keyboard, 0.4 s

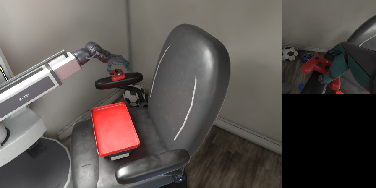R -140 612 1016, 2 96 26, 92 -12 38, 87, tips 15 -3 122, 21 98 121, 4 99 123, -12 99 120, -28 97 101. Camera 1345, -1 62 78, 100 1 0

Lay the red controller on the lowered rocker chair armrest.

> f29 x32 thumb 0 13 0 index 0 -14 1 middle 0 -14 0 ring 0 -13 0 little 0 -11 3
